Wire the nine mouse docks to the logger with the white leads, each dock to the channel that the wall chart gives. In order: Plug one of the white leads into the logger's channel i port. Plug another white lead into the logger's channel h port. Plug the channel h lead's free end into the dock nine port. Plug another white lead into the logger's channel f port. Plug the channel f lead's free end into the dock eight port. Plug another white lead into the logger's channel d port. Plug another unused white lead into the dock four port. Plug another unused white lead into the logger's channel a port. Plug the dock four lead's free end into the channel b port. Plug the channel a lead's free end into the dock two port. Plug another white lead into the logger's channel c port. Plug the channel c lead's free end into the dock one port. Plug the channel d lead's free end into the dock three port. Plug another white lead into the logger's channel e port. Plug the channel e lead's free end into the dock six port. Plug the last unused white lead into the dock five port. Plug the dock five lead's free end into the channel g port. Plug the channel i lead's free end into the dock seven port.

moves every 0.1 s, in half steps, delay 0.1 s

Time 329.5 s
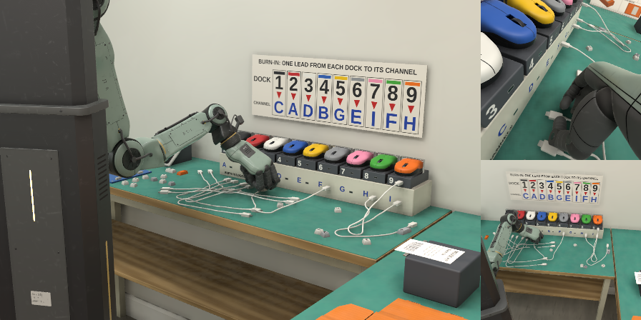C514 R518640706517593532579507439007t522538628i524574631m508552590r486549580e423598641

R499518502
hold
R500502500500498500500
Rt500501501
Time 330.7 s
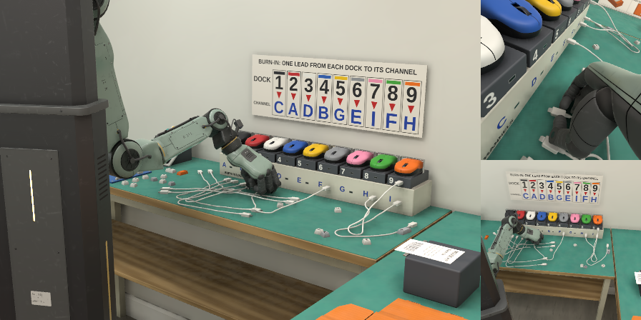C514 R518642706516593532580507441002t523541629i525572631m508553590r486549580e423598640

Rt501506497i501493496m500500498r500500498
Rt502514493i503486492m500499496r500500496
Rt502519489i504481489
Rt502518490m500500496r500500496
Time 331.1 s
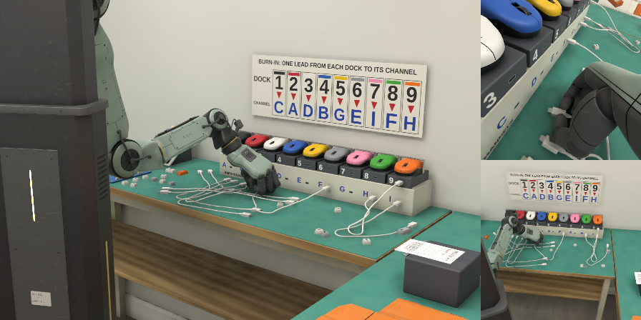C514 R518642706516593532580507441000t523542628i525570630m508552586r486549576e423598640

Rt502517491i503483490m500500496r500500497
Rt502513494i503486493r500500497
Rt501509496i502490495m500500496r500501497
Rt501508496i501491495m501500496r500501497
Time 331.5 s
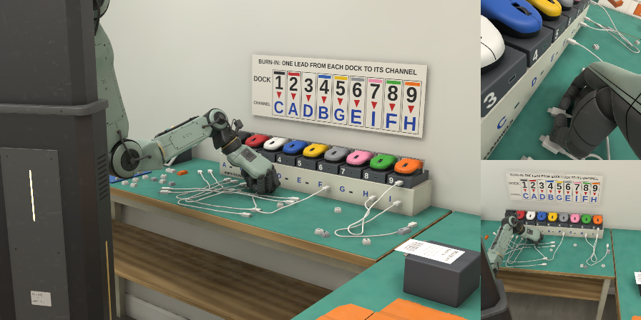C514 R518642706516593532580507441000t523542628i526570631m508552582r486549573e423598640

R500492500r500501497
R500484500m500500496r500501497
R510474492
R524468482498502499500
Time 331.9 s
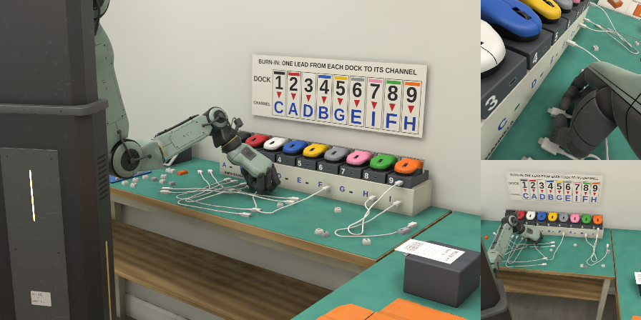C514 R518639705516593532580506441000t523542628i525570631m508552577r486550569e423598640

R544462469498504499500m500502498r500501498
R563462455499504497500
R572464444499504497500
R573464443497506498500t501510496i502490495
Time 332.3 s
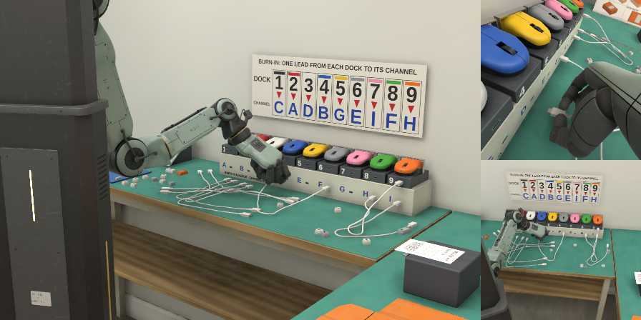C514 R531631696518593531579505438001t523542628i525570631m508554575r486551567e429597641

R575462444497506498500t501509496i501491495
R575464444498506496500t501511495i501489494
R575468444498506496500t501510496i501490495
R576474442498506496500
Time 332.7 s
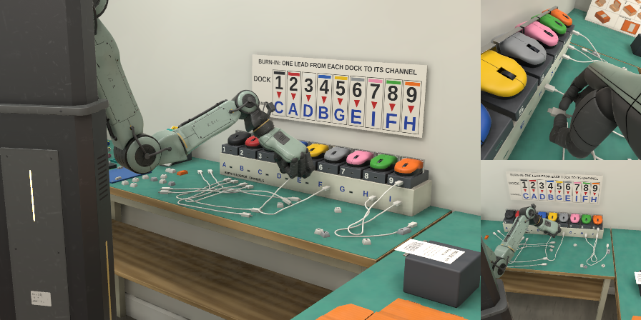C514 R546624685521593529576503435001t523542628i524570631m508554575r486551567e438594642

R577484440t501512494i502488493
R577492440498506499500t502514493i503486492
R578496439497508498500t502516492i503484491
R580498440498506496500t503518490i504483489
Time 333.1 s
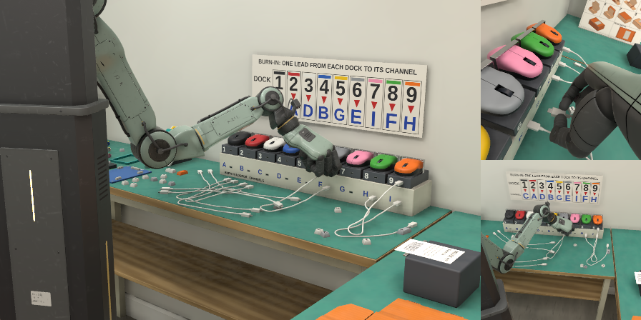C514 R563620672523594527574502432001t522542628i524570631m508554575r486551567e450590641

R579500441498506496500t503520489i504481488
R576500442498506496500
R563500450498504496500
R548500462498504496500
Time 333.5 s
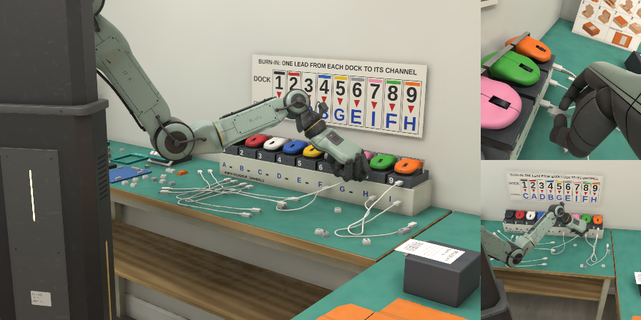C514 R582621657525594525571500430001t522542628i524570631m508554575r486551567e461584639

R529500478
hold
Rt502518490i504483489
Rt502513493i503486492m500500499r500501499
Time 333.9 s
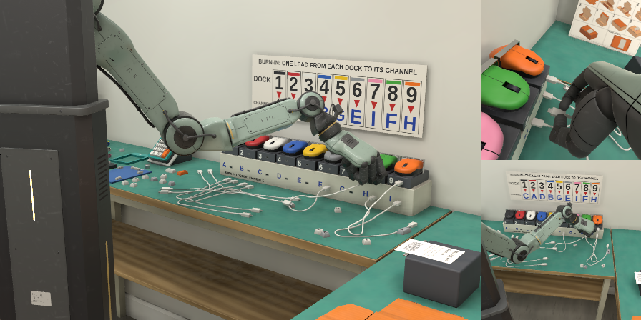C514 R585621654526593524570498429001t522542628i524570631m508554575r486551567e464583638

R500500500t501509495i502490494
Rt501508496i502491495
hold
Rm500500501r500500501
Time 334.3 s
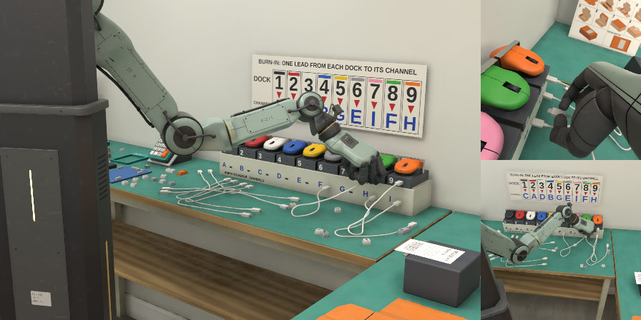C514 R585621654527593524570498429001t522542628i524570631m508554574r486552566e463583638

hold
hold
R506498509502498497500
R516498520504496493500
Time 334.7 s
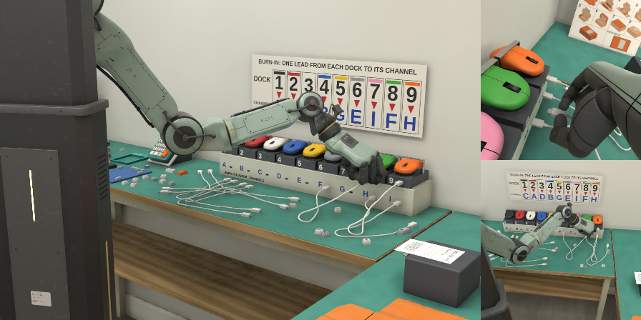C514 R587621656528593525571498429001t522542628i525570631m508554575r486552567e463583638

R515500521503496495500
R511500517
R510500511501500498500
R507498507
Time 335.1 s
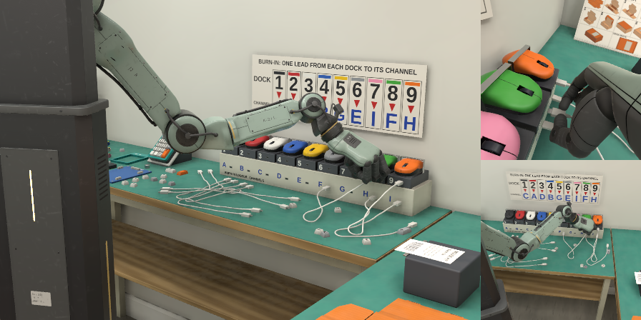C514 R589620659529592527572497430001t522542628i525570631m508554575r486552567e465581639

R504500505
R506500506
Rt502510495i502489493
Rt502512494i502487492
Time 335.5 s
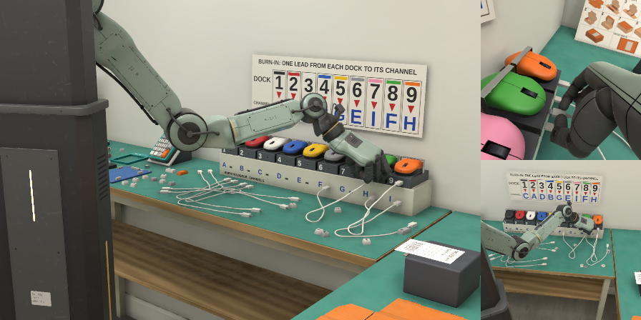C514 R590621659530592527571497430001t521542628i525570631m508554575r486552567e466581640

Rt503515493i503485491
Rt504517492i504483490
Rt504519490i504481487
R503500507500506500500t504519490
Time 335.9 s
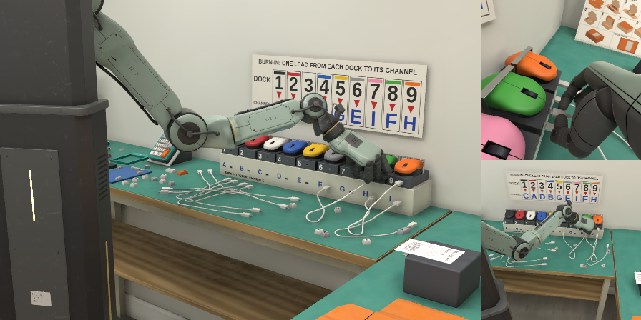C514 R590620660530592527571497430001t521542628i524570631m508554575r486552567e466581640

R502500508498512499500
R504500512499510497500
R506500513
R507498514
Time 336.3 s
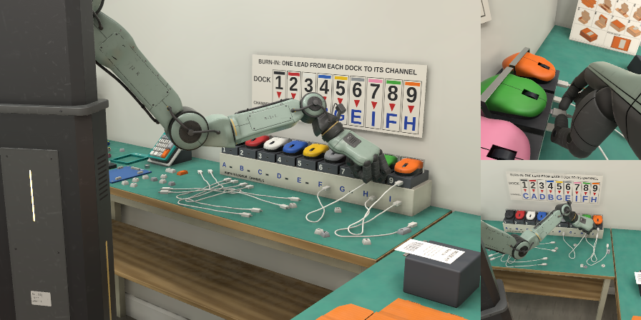C514 R590621660532591525567496425001t521542628i525570631m508554575r486552567e466580641

R509498515500500500500
hold
hold
R501500506t505516492i503483489
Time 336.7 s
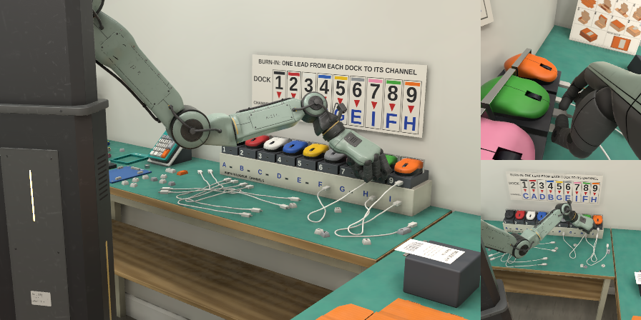C514 R591620661532591524566496425000t520543628i525570631m508554575r486552567e467579642

R500500504t502507497i501492496
R499500502t499500500i499500500
R499500502t499499500i498501500
R496500499t500498500
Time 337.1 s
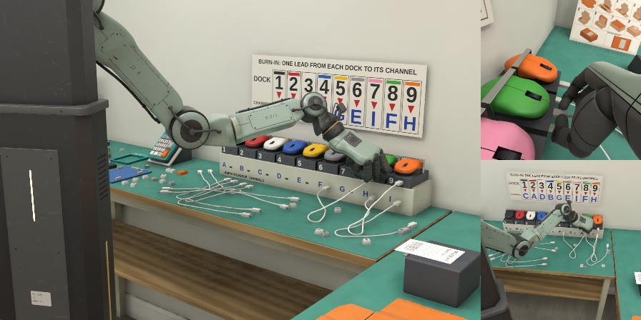C514 R591620661533591525567496425002t520542628i524571631m508554575r486552567e467580642

R496498499t500498500i500501500
R497488498t500497500i500502499
R497478498499498502500
R498480496499490502500i500502499m500500501r500499501
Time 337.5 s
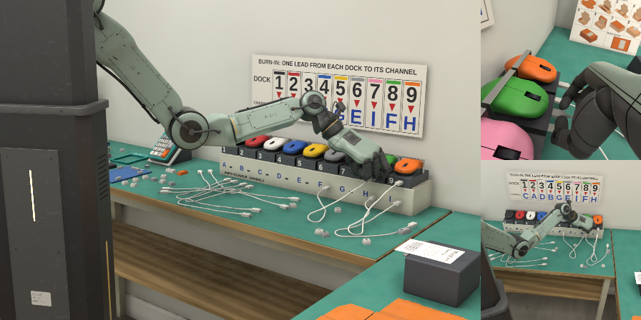C514 R590618661532592525567497426006t520540628i524574631m508554575r486552567e466580642

R499488497500482500500t501499500m500499506r500498506
R493496500500472500500t502499500m500498509
R482498505500466500500m500498509r500499506
R456502512502464501500m500500507r500499506
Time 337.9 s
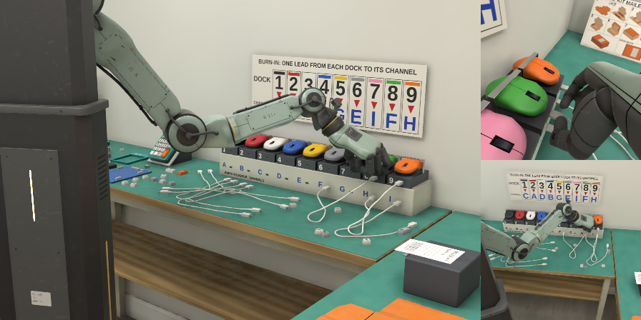C514 R588616661526592530580496440006t522538628i524575630m508552584r486550573e464582638

R430504519502464501500m500500505r500499506
R411508523500464500500r500498505
R402508527500462500500m500500502
R398508529501462503500
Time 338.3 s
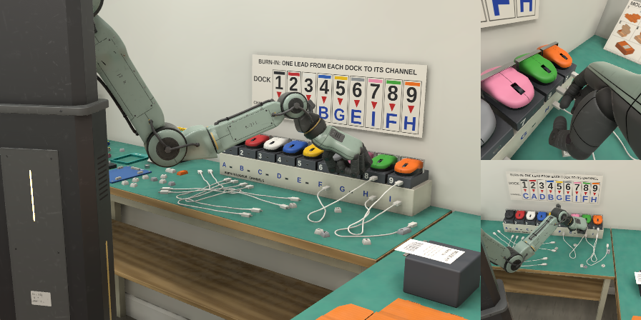C514 R569618666517592535594496465007t522538628i524575630m508552589r486548579e449591634

R399508530501464503500
R399510530501464503500
R399510530501462503500
R400508528501462503500
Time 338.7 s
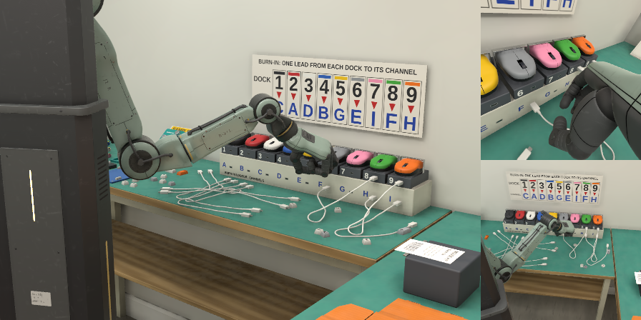C514 R547619673506592538600496492007t522538628i524575630m508552589r486548580e434597630

R404510526501462503500
R412512526501462503500
R417512525499462504500
R423512524501462503500
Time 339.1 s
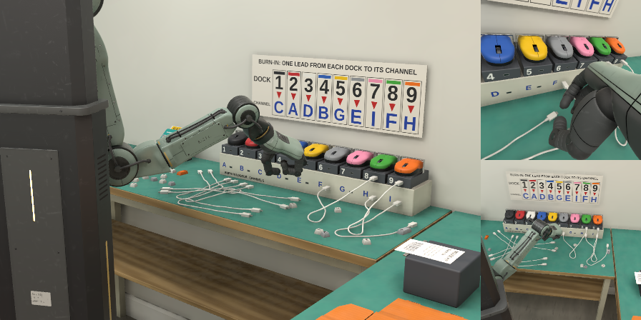C514 R526621679495593537598497520007t522538628i524575630m508552589r486548580e422600627

R423512524501462503500
R423510524501462503500
R423512524501462503500
R423512524501464503500
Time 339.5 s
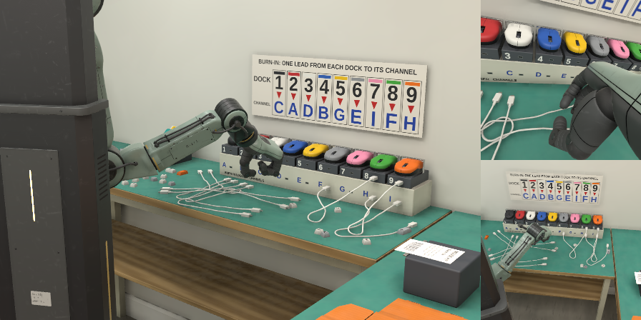C514 R507624684484593533587497550007t522538628i524575630m508552589r486548580e414601625

R424512525498464503500
R423512524498462503500
R423512524501462503500
R423512524501462503500
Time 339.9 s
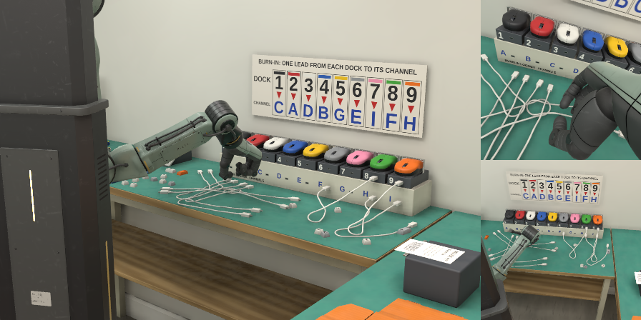C514 R492626688476593527572498570007t522538628i524575630m508552589r486548580e409601624

R423512524499462502500
R423512524499462502500
R422512525499464502500
R422512525499464502500
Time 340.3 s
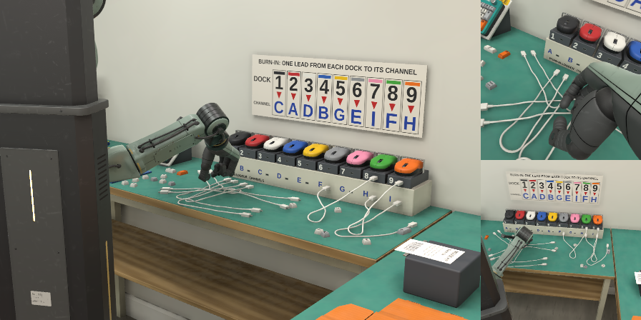C514 R474629693470593518550499587007t522538628i524575630m508552589r486548580e405601623

R423512524499462502500
R423512524499462502500
R425512523501464503500
R436510521501470503500
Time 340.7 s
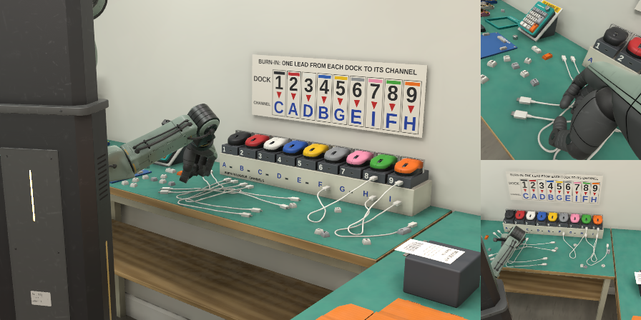C514 R457631698466594509523500597007t522538628i524575630m508552589r486548580e403601621

R453506517499478502500
R473504509499488502500
hold
hold
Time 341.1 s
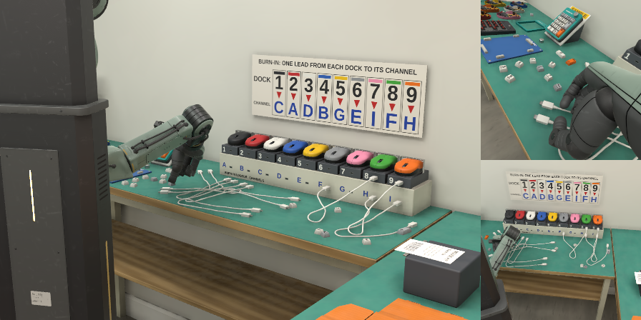C514 R451632700465594504513500599007t522538628i524575630m508552589r486548580e402601620

hold
R484518502
R470536502500502500500
R471540500
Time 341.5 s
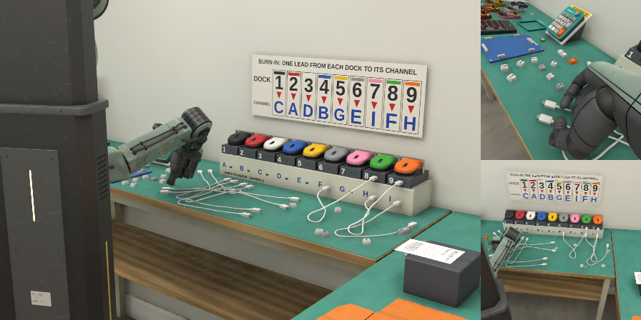C514 R448636700464593505513500599007t522538628i524575630m508552589r486548580e400601618

R482534498
R492520490500492500500
R499506483500484500500
R503500478500480500500
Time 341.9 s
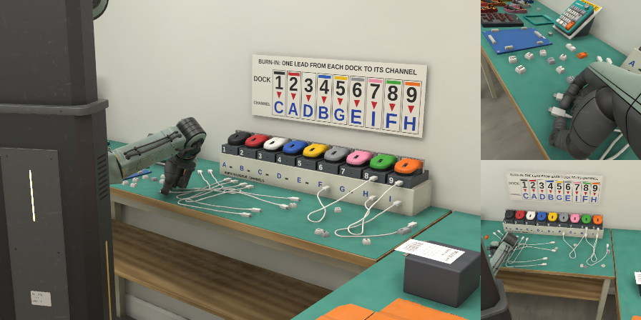C514 R445641698464593502506500600007t522538628i524575630m508552589r486548580e398600617

R503500478500480500500
R502506489
R500510500
R499508502500502500500i499499500
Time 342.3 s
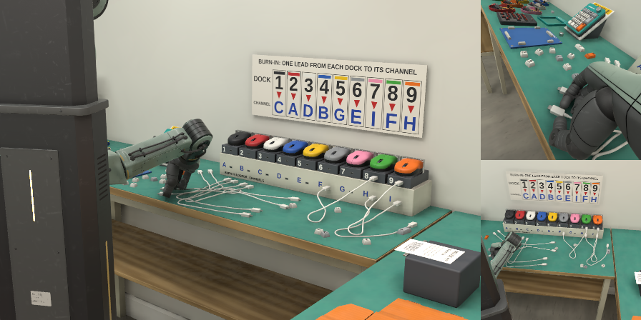C514 R446642696464593500499500600007t522538628i524575630m508552589r486548580e400601619

hold
Rt500500501
hold
R499500502i500498500
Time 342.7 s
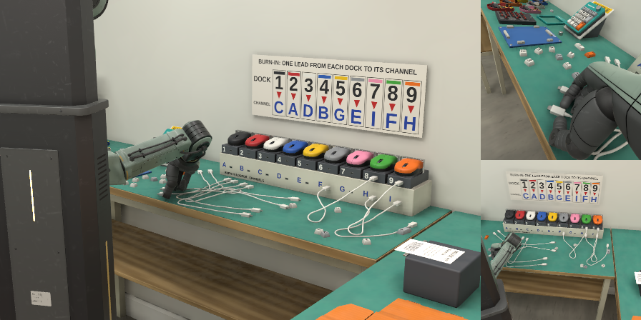C514 R446642696464593500500500600006t522538628i524574630m508552589r486548580e399601619

R501500503t500504500i500495500
R501500503
Rt500504500i500495500
Rt501501499i501497499
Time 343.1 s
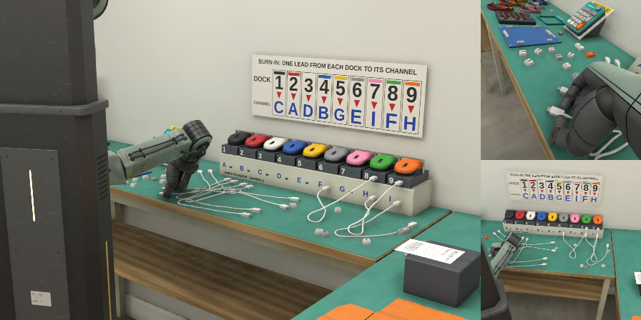C514 R446642696464593500500500600002t522541629i524571631m508552589r486548580e400601619

Rt501509495i502490494m500500497r500501497
R499500502t502517491i503484490m500500496r500500496
R499490502t503519490i504482489
R503480499m500500496r500500497
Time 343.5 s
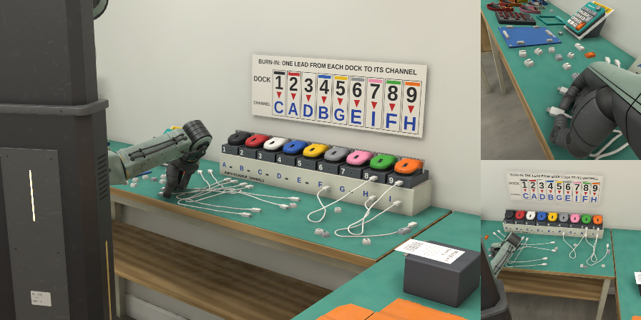C514 R446641696464593500500500600000t522542628i524570630m508552586r486548576e400601619

R510474499500508500500t502514493i503486492m500500496r500500497
R521474501500518500500t501510496i502490495m500500496r500500497
R532480502500526500500t501508496i502491495m500500496r500501497
R540488500500532500500m500500496r500501497
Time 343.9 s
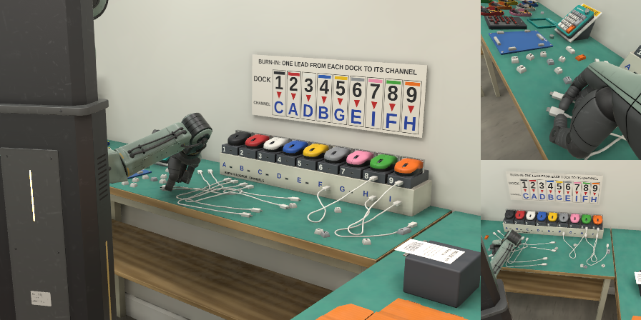C514 R450636697465593505512500599000t522542628i525570631m508553581r486549573e400601619

R543492499500536500500r500501497
R543494499500536500500t501509496i502490495m500500497r500501497
R542492501501536498500t501512495i502488493m500501498r500501497
R542492501501536498500t501514494i502486492m500501498r500501498
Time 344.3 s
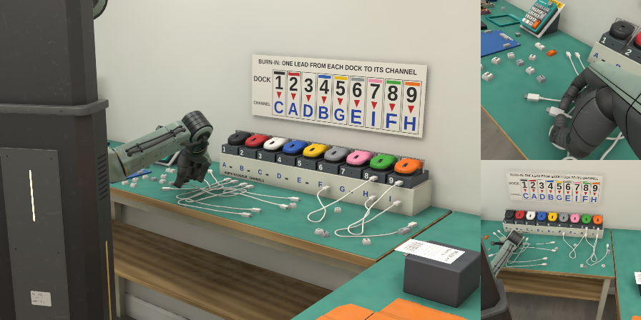C514 R460634697467593514539500592000t522542628i525570631m508553577r486550569e398600618

R542492501501536498500t502516492i503484490m500501499r500502499
R542492501501536498500t503518491i504482489
R542492501501536498500t503519490i504480488
R542492501501536498500
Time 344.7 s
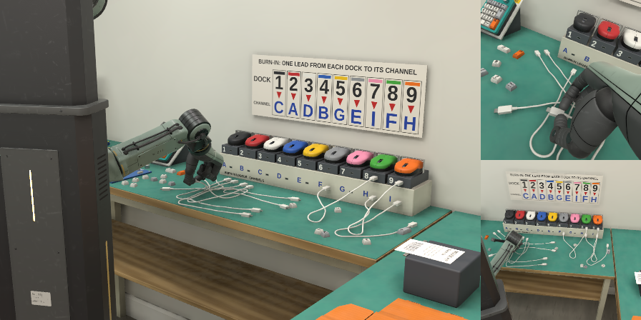C514 R469632698472593524562499578001t522542628i524570631m508554576r486552568e396600618

R542492501499536497500
R540492500499536497500
R539492502501536498500
R541494503500536500500
